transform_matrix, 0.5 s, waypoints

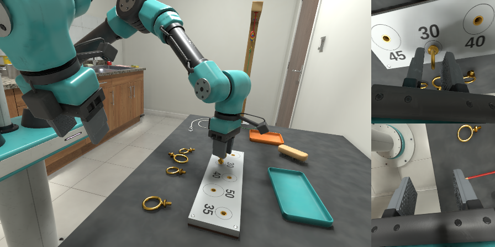R 520 -225 197, 0 39 -92, 100 0 -1, 57. L 739 70 62, 0 0 -100, -37 -93 0, 28. Camera 773 -498 331, -24 91 -33, 96 28 6
right matrix: 0.007 1.000 -0.004 0.520 0.922 -0.005 0.387 -0.225 0.387 -0.006 -0.922 0.197; gripper: 0.057
left matrix: 0.927 -0.375 -0.001 0.739 -0.375 -0.927 0.002 0.070 -0.002 -0.001 -1.000 0.062; gripper: 0.028

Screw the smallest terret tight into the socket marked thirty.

left matrix: 0.954 0.299 -0.002 0.739 0.299 -0.954 0.000 0.070 -0.002 -0.001 -1.000 0.062; gripper: 0.038
